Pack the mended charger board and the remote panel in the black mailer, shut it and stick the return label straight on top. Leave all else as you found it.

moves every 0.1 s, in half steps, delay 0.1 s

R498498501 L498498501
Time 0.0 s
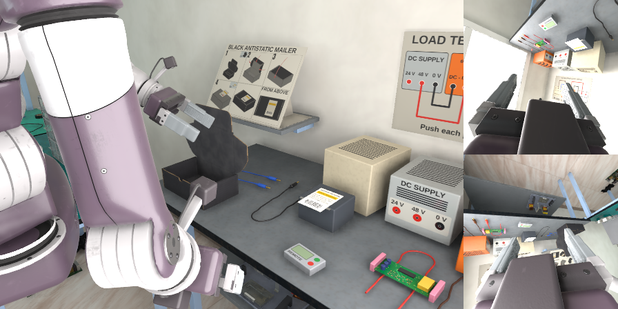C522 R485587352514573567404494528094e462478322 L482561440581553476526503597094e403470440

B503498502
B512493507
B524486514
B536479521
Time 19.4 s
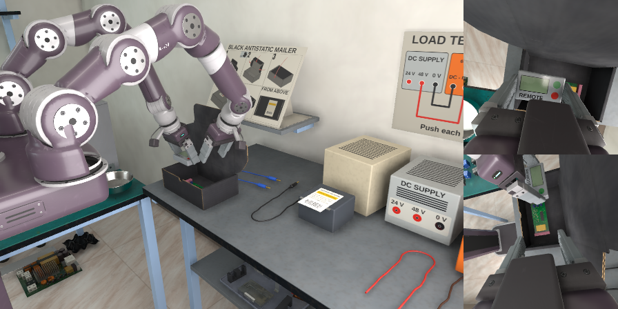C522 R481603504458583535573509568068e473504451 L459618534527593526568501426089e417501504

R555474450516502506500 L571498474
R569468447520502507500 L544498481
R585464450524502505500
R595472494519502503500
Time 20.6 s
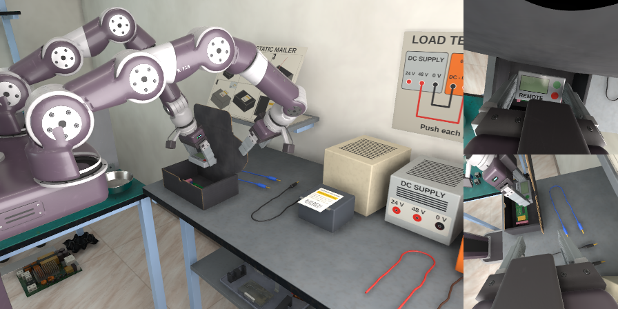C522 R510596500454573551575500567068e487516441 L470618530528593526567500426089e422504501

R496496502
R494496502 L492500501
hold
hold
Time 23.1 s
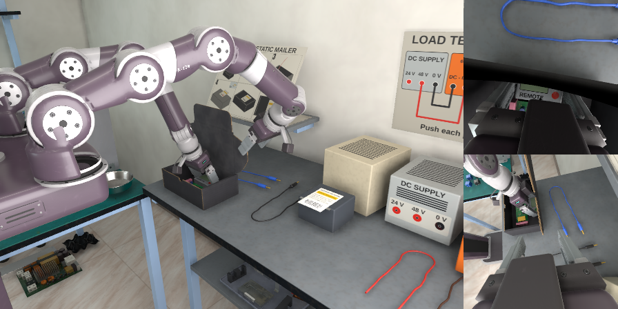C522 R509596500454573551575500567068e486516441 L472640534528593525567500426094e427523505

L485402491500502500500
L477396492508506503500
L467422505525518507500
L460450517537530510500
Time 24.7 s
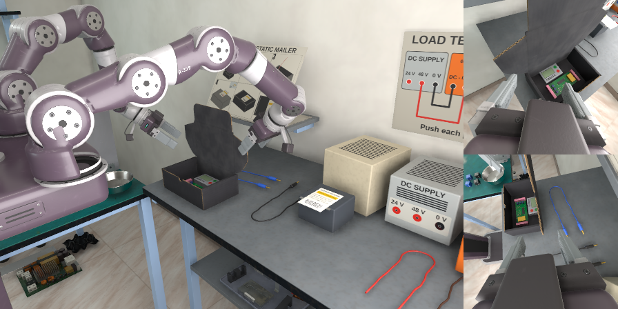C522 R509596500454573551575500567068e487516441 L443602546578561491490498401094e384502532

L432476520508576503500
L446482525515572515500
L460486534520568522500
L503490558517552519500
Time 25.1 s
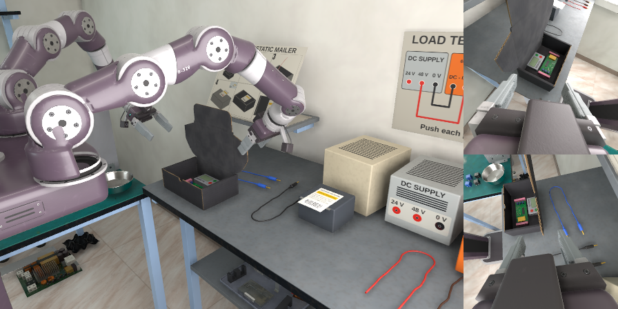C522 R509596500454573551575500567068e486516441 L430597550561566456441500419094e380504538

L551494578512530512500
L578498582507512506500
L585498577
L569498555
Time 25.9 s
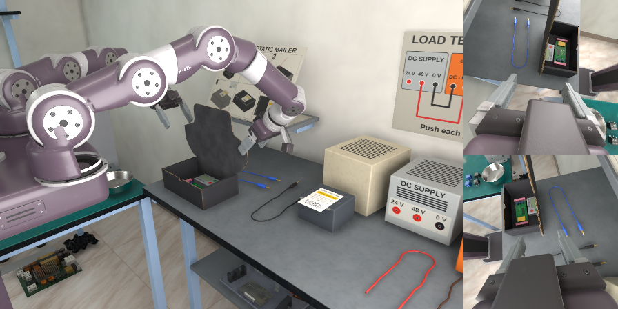C522 R509596500454573551575500567068e486515441 L446597572545573449426499433094e391530543

hold
hold
R491512508500500500468 L512514482500500500460
R481526521 L522528469500500500460
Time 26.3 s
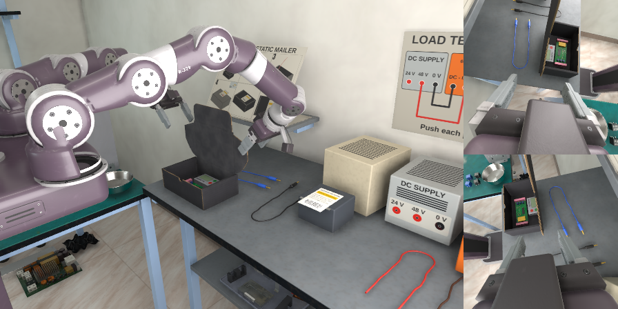C522 R509596501454573551575500567064e486516441 L447597572546573449426500433094e392531543

R477534527 L528534464502500499460
R479532527 L529532466502502499477
R478532525 L527534467
R479530522 L525530467
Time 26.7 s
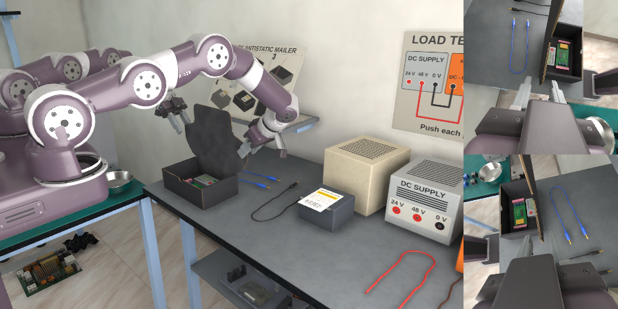C522 R505603506454573551574500567036e485521446 L453604565545573449425500433036e396532540

R486520513 L515518478
hold
L498498496
R497496499499498498500
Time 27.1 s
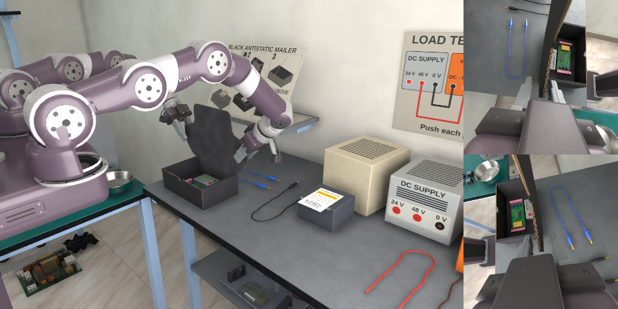C522 R502607509454573551575500567036e485523447 L456608562545573449425500433036e397532539

hold
hold
hold
R498498496
L500496496
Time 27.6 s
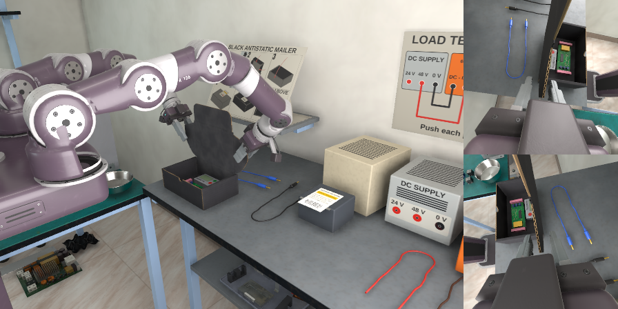C522 R502607509454573550574500567036e484523447 L456608562545573449425500433036e397532539

L500494496
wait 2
L498498496
hold
R497498497502508499476 L496498495499492498476
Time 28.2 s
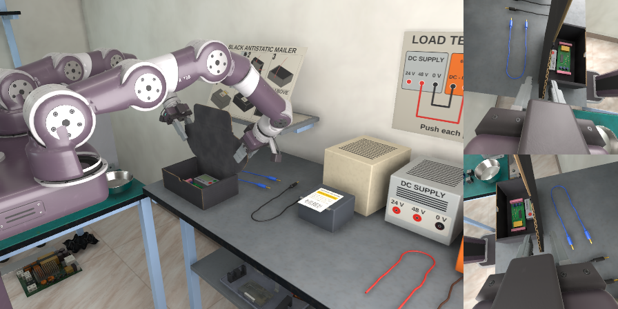C522 R502607509454573550574500567036e484523447 L456608561545573449425500433036e398532539

R491498495502524499500 L492498492499476498500
R485498491502540499500 L488496488501460497500
R482496488502550499500 L485494480503450497500
R477496488506556498500 L483496477502446495500
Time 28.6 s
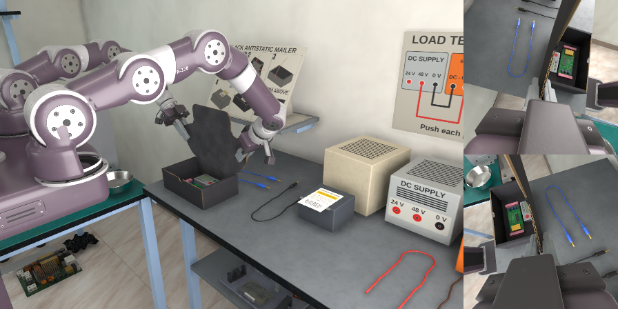C522 R501607508466573560586499550012e482512446 L455608560556572460441501419012e395518537

R475500487508556494500 L485498474505444491500
R472504486510556493497 L486502473506444489500
R469506489512556493509 L490504472505444487500
R471506493513556494500 L494504470504444485500
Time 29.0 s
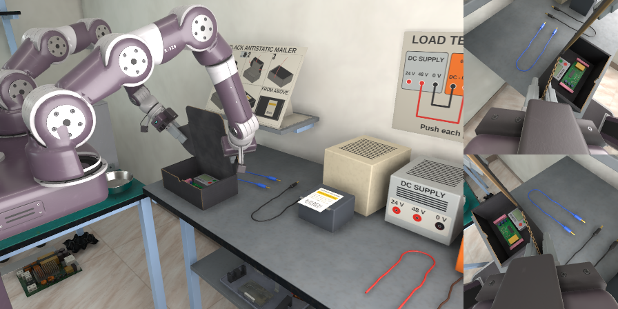C522 R495607506496569572599494511011e475504447 L452608555572569490479507402012e392507531

R472506497515556494500 L494504470502446484500
R474506500517556495500 L497506473502446484500
R473506503517556495500 L502506473503444481500
R474506505518556497500 L504506474501444482500
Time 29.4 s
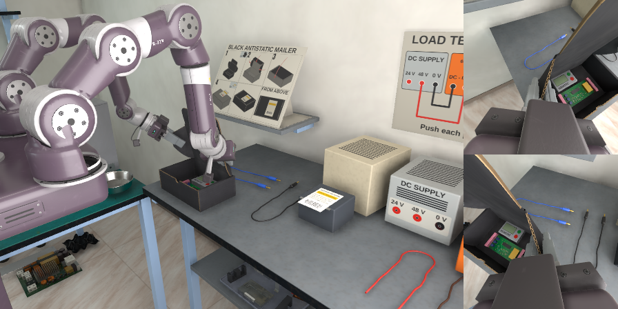C522 R490609505529561574595492470013e465506456 L450610549576561521520508402012e396508522

R477504508519558498500 L508504477498444481500
R479504511517556499500 L510504478498444481500
R480504513518554501500 L512504477497446482500
R483502512516542502500 L511502480497460484500
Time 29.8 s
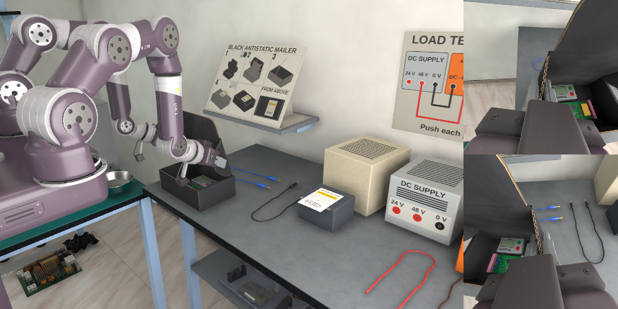C522 R486610506557554562575497434013e449512467 L451611545568553551558503419012e407512509

R490500507511522500500 L509498490501480491500
hold
Re491504495 L507496497501500497500
R498496505
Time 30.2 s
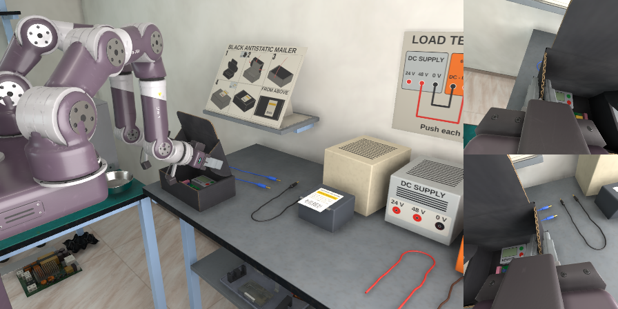C522 R484611506566551556564501424013e444514470 L451612543562550560569499428012e410514505

hold
hold
hold
R500498500502502499487 L508498492499492498500
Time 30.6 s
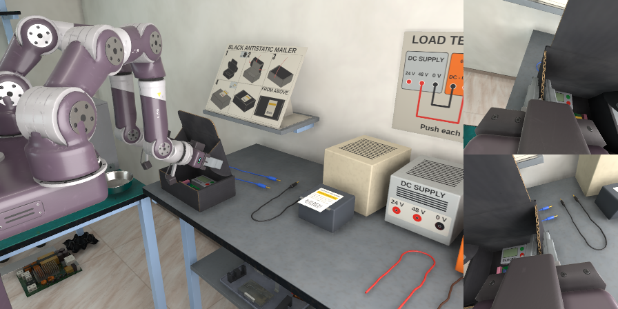C522 R484611507566550556565501424013e444513469 L452612543563550560569499428013e410514505

R501500497504506498500 L510500487499486494500
R494508496516506487500 L506506482509490481500
R486516493528504473500 L497514482522498471500
R483520490530496463500 L493520483530502463500
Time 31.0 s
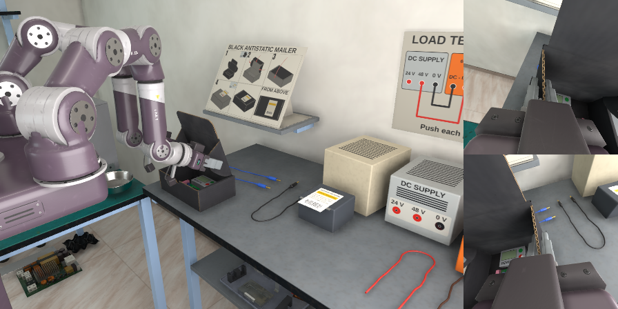C522 R484612505571542556561503421007e441523472 L452613542561542567575496434014e414522501

R485520489525488463500 L493520483530504463500
R489512494516490476500 L496512485520504476500
R493504499
hold
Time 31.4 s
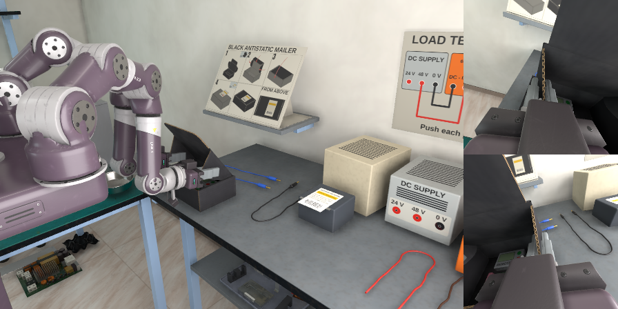C522 R482615503575517564564502424007e440538473 L450617540567518572574494433013e415538500

hold
hold
L480490469501504497535
L455480445502506499500
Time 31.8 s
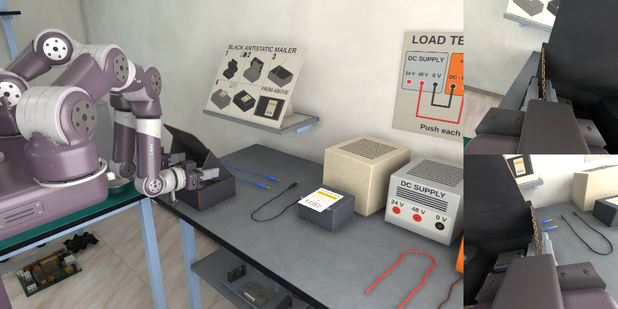C522 R482615503575517564564502424007e440538473 L449617539567518572574494433014e415538499

L448464448503518507500
L449454472503530516500
L457446497504542524500
L464440513505550528500
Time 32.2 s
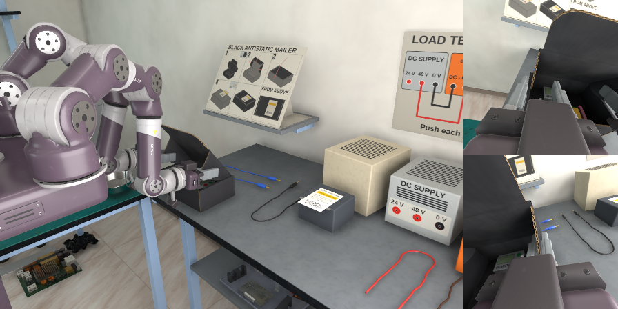C522 R482615503574518565566503425007e440538473 L438609530575525561563501422048e406526507

L467436519505556528500
L468434518506558530500
L476434515507558532500
L488436512505556533500
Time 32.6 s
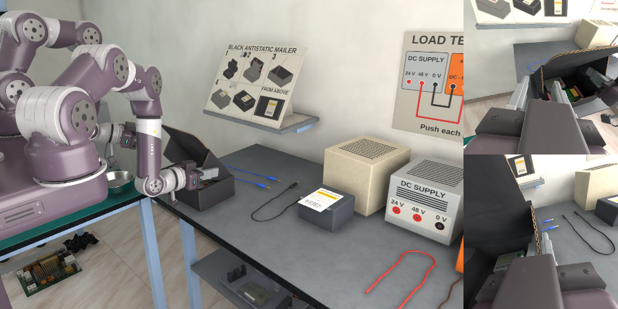C522 R482615504574518565565503424007e440538473 L431597534586542531528513405048e382501521

L501438513503556533500
L512438512503556533500
L523438514506554534500
L535440511506554534500
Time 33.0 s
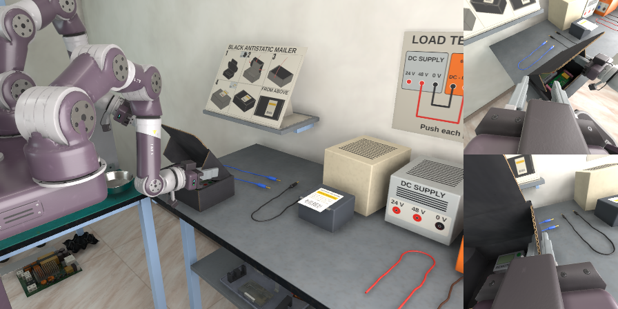C522 R482615504574518565565503424007e440538473 L432584536579561498485517403048e377482515

L546444502506554534500
L554454490505554533500
L570476466504550531500
L582500443505544528500
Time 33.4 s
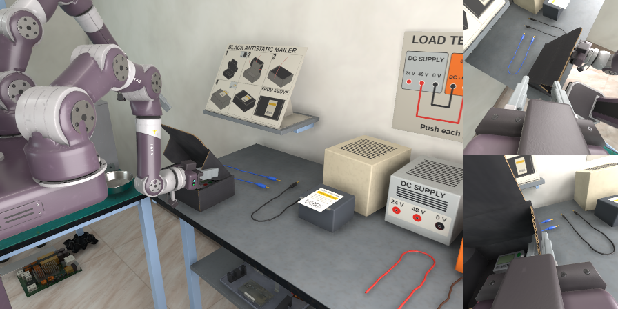C522 R482615504574518565565503424006e440538473 L443574535556578474446511417048e386478512

L589518427503536523500
L581530424503528516500
L553544436501516508500
L523556453501506502500
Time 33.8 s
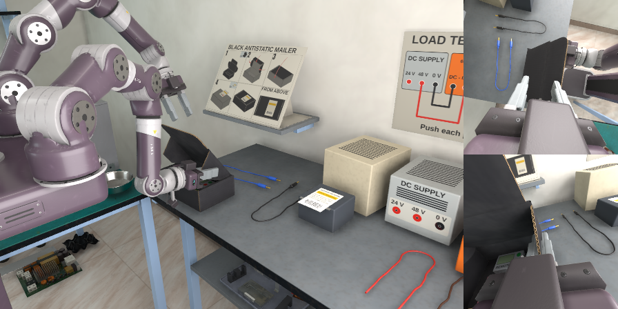C522 R482615504574518565566503425006e440538473 L460579521535587464426502433048e401485508

L499556468
L487554480499500498500
L488556488
L498558496
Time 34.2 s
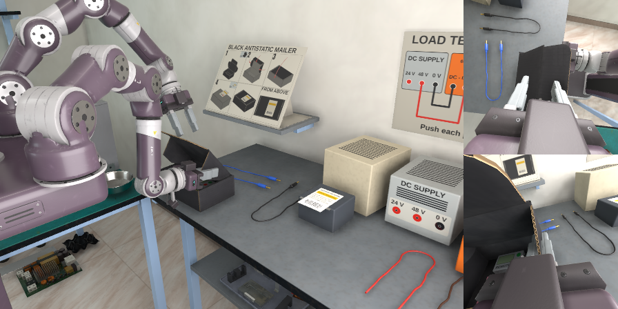C522 R482616504574516565566503425006e440539473 L460591515534587463425501434049e405490509

L510556509
L517550514
L516540513
hold
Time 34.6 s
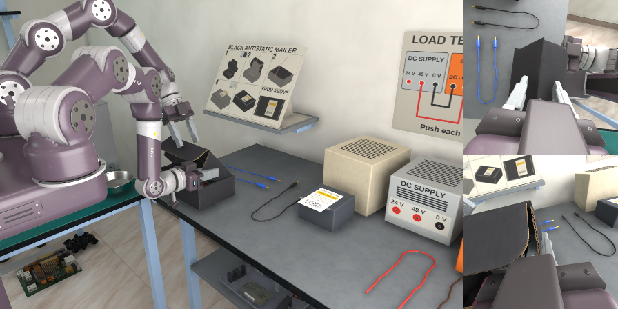C522 R482616504575514565565501424007e440541473 L461598516532586461424499435052e408495512

L513530505
hold
L512528503508498492481
L513528505
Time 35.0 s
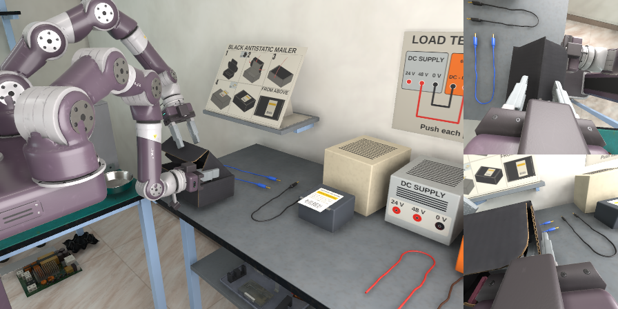C522 R482616504575514565565501424007e440541473 L461598516531586460424497435052e408496512

L516526506
R501500502502500499500 L494496492496500506509
hold
R502502499
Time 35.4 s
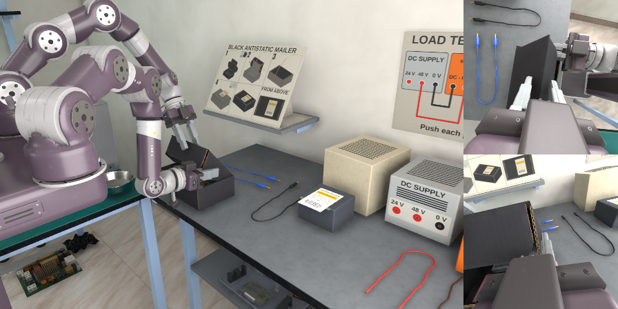C522 R483616505575514565565501424006e440541473 L461599516529587460424495435045e408496512

hold
L497496499
hold
hold
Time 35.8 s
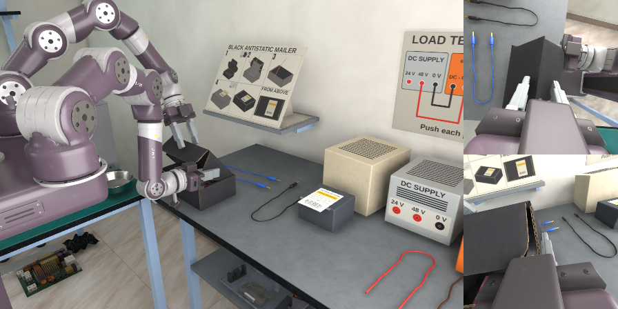C522 R483616505575514565565501424006e440541473 L461599516529587460424496435045e408496512

R499500498500500500510
R499500498500500500506
hold
hold
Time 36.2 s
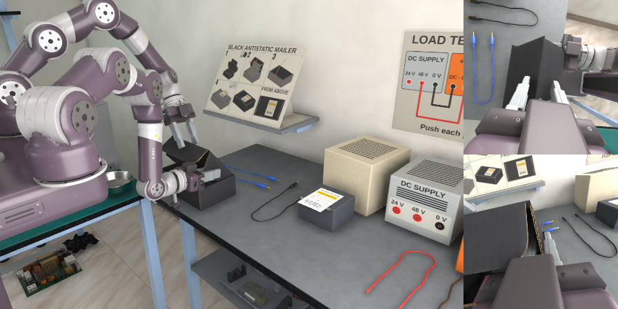C522 R483616505575514565565501424013e440541473 L461599516530587460424496435045e408495512

hold
R497502497500502500500
R493504494
R492506492
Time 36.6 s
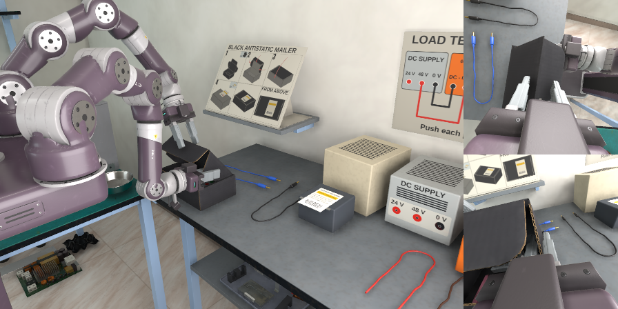C522 R482617504575514564565501424013e440541473 L461599516529587460424496435045e408495512

R492506492501502502500
R493504494
hold
hold
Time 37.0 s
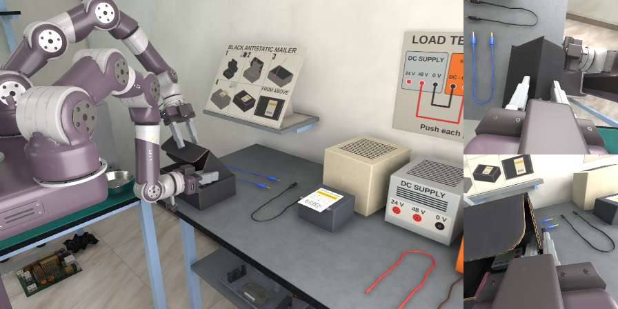C522 R481618503576515564564502423013e439542473 L461599516529587460424495435045e408495512

hold
hold
R499498498
R500498496
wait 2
R499498498
hold
R499498498500500500487 L499500498500500500503
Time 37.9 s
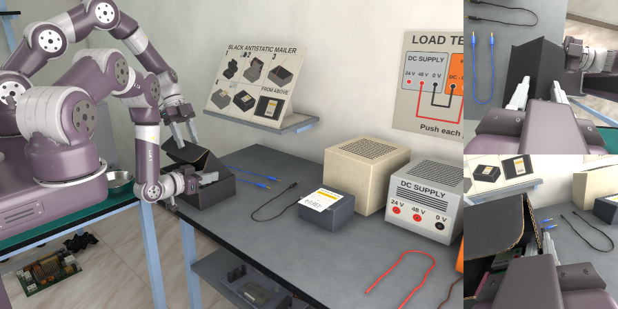C522 R481618503576514564564502423012e439542473 L461599516529587460424495435045e408495512

hold
hold
hold
hold
L494502502505500491500
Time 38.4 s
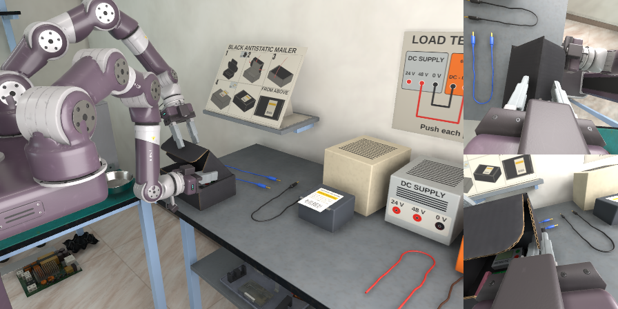C522 R481618503575514564565502424006e439542473 L461599516529587460425495435048e408496512

R500498500 L490504507513498484500
L491510508512498486500
L499516509506500493500
L508520509
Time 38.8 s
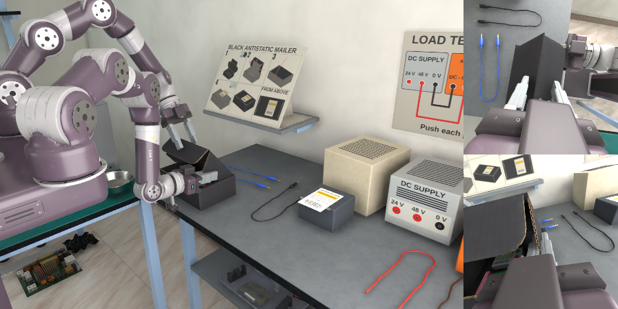C522 R481618503575514564565502424006e439542473 L459600517537586465425505434049e406495512

L511522511
L509516505
hold
hold
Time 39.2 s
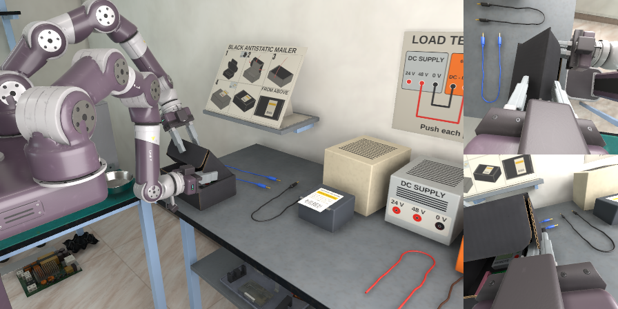C522 R481618503575514564564502424006e439542473 L461603519537586465425506434049e407497514

L502502499502500499490
L503502501500500500490
L502502499500500500486
hold
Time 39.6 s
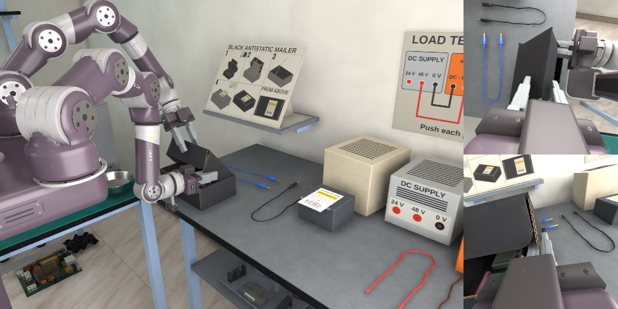C522 R481618503575515564565502424006e439542473 L462603520538586466425506434037e407498514

hold
hold
hold
R499496498500500500512
L498502494
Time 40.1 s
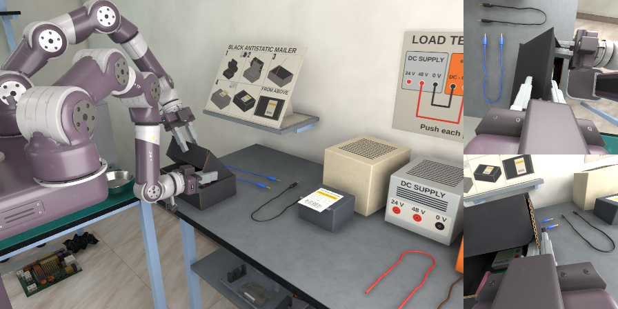C522 R481618503575514564565502424014e439542473 L462603520538586466425507434036e407498514

hold
R499500498
R486500487
R460498463
R446496451497498503500
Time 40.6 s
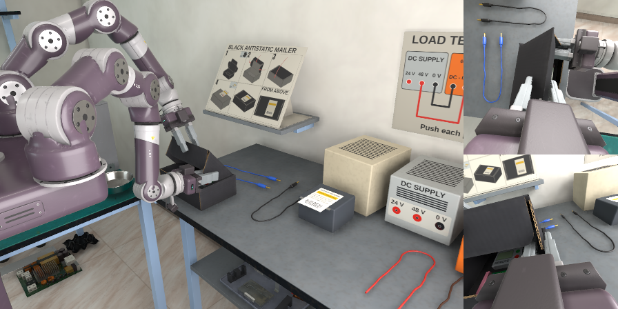C522 R479618501575515564565502424018e435542474 L462603520538586466425507434036e407498514

R450496454492496508500
R478494453489488511500
R519490444489480509500
R560486433489476505500 L499502494501500497500
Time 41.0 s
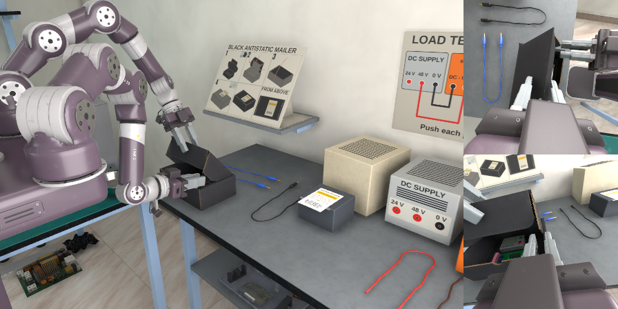C522 R472617491570523568569501428018e439539471 L461603520538586466425507434036e408498514

R589480429488476497500 L496508491506500493500
R601478431478478479500 L493514488510500487500
R605486435463480459500 L488520483516500482500
R603494441451482447500 L486526482519500479500
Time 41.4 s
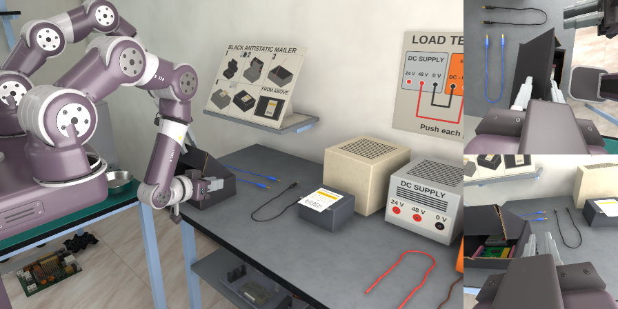C522 R490613478561528574579485440018e475533448 L460605519544585471426516434035e406497512

R600496444447484442500 L481532482520500476500
R598498445445486443500 L482534484521500473500
R597498448445486443500 L486534487522500475500
R597496448445486443500 L487530490521500478500
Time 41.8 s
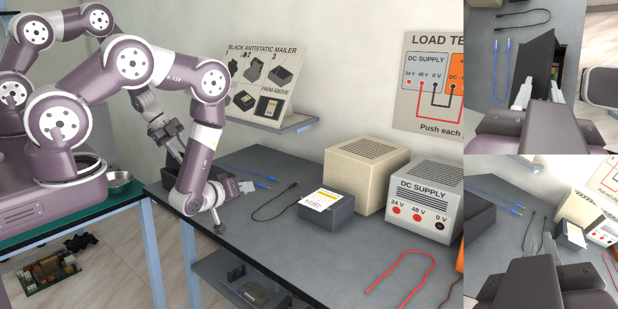C522 R512613467564529571567435465018e487530428 L457612516559579484431539439035e402503508

R597496448445488443500 L490528491517502480500
R595498448445488443500 L492526492514502483500
R594498449445486443500 L493520494512500486500
R574496460457490455500 L495512498509500490500
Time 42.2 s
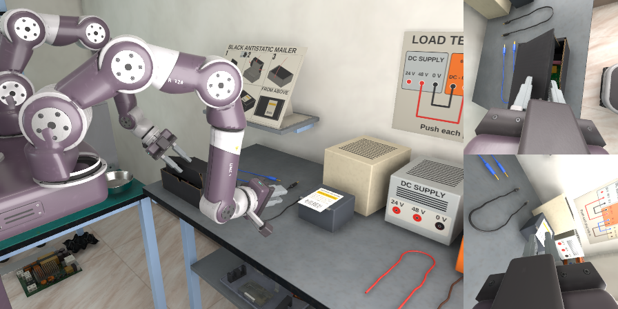C522 R533613456569527567534406503018e492530415 L456618514570572494438556445035e401510507

R534496479480496478500
L497500499500500500500
hold
hold
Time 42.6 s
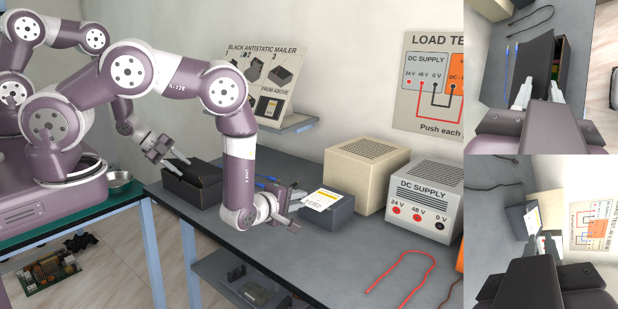C522 R540613452571525566519403517018e493530413 L456619514572570496440559447035e400511506

R497498499
hold
L496500502
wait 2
R511522515499500498512 L499500498486498517507
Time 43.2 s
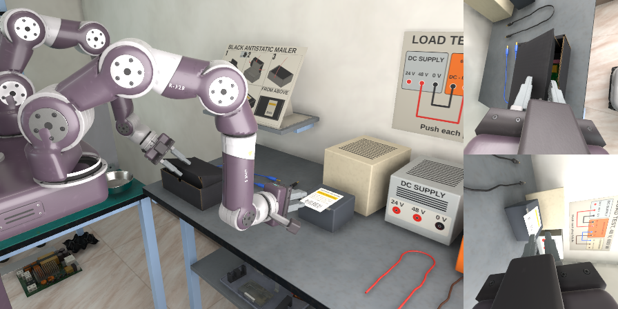C522 R540613452571526566519403517018e493530413 L456619514572570496439559447035e400511507

R523544529497502499500 L500500496470498532500
R529540531 L500498496463498542500
R527522528 L499496498461500545500
R525510522 L497504499461500547500
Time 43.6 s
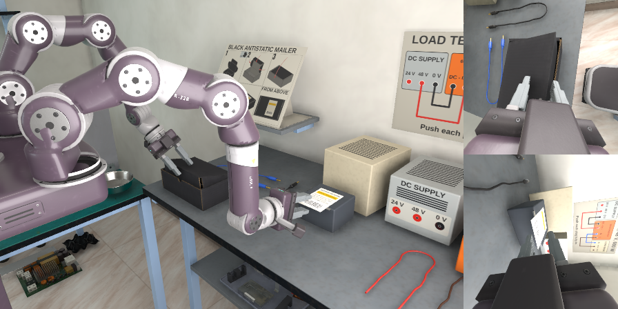C522 R546621458572526565519403518030e493539418 L456618513551583477429527435044e406505511

R522506521 L494514501464500544500
R512502512 L494522501470500537500
L494524501477500527500
R498496501 L494524501487500516500
